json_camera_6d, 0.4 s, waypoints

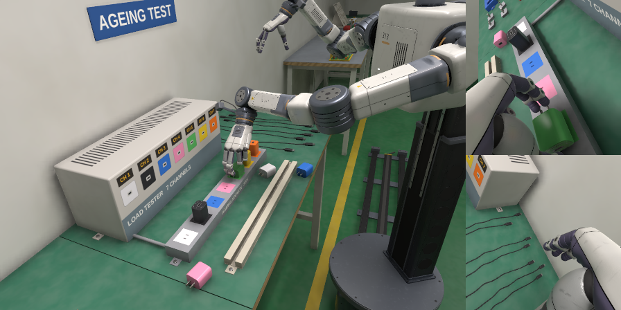R 171 -451 1330, 7 87 48, -99 14 -10, 96, tips 15 -12 123, 21 106 124, 4 106 125, -13 107 122, -28 104 102. L 8 35 1042, 7 87 49, 42 -47 78, 60, tips 15 -9 125, 24 -84 125, 6 -84 125, -10 -40 66, -22 -39 59. Base. Camera 608, -7 -87 -49
{"right": {"position": [0.171, -0.451, 1.330], "rotation": [0.157, 0.471, -0.868, -0.985, 0.136, -0.104], "gripper": 0.096, "thumb": [0.015, -0.012, 0.123], "index": [0.021, 0.106, 0.124], "middle": [0.004, 0.106, 0.125], "ring": [-0.013, 0.107, 0.122], "little": [-0.028, 0.104, 0.102]}, "left": {"position": [0.008, 0.035, 1.042], "rotation": [-0.904, -0.150, 0.400, 0.422, -0.467, 0.777], "gripper": 0.060, "thumb": [0.015, -0.009, 0.125], "index": [0.024, -0.084, 0.125], "middle": [0.006, -0.084, 0.125], "ring": [-0.010, -0.040, 0.066], "little": [-0.022, -0.039, 0.059]}, "base": [0.000, 0.000, 0.000]}

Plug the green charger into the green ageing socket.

{"right": {"position": [0.171, -0.451, 1.330], "rotation": [0.157, 0.471, -0.868, -0.985, 0.136, -0.104], "gripper": 0.096, "thumb": [0.015, -0.012, 0.123], "index": [0.021, 0.106, 0.124], "middle": [0.004, 0.106, 0.125], "ring": [-0.013, 0.107, 0.122], "little": [-0.028, 0.104, 0.102]}, "left": {"position": [0.006, 0.012, 1.028], "rotation": [-0.900, -0.154, 0.407, 0.430, -0.466, 0.774], "gripper": 0.053, "thumb": [0.016, -0.016, 0.125], "index": [0.024, -0.080, 0.125], "middle": [0.006, -0.080, 0.125], "ring": [-0.010, -0.040, 0.065], "little": [-0.021, -0.039, 0.059]}, "base": [0.000, 0.000, 0.000]}
